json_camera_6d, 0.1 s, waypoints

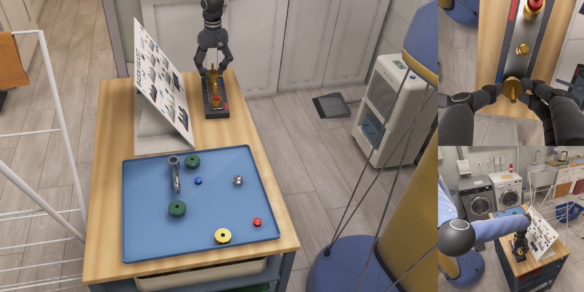R -21 -281 1408, 0 72 69, -96 19 -20, 29, tips 0 -26 176, 15 27 177, -15 24 178. Camera 837, 0 -73 -69
{"arm": {"position": [-0.021, -0.281, 1.408], "rotation": [0.272, 0.666, -0.695, -0.962, 0.188, -0.196], "gripper": 0.029, "thumb": [0.000, -0.026, 0.176], "index": [0.015, 0.027, 0.177], "middle": [-0.015, 0.024, 0.178]}}

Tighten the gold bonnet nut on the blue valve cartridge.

{"arm": {"position": [-0.021, -0.278, 1.404], "rotation": [-0.131, 0.680, -0.721, -0.991, -0.091, 0.094], "gripper": 0.015, "thumb": [0.000, 0.003, 0.163], "index": [0.015, 0.005, 0.170], "middle": [-0.015, 0.002, 0.170]}}
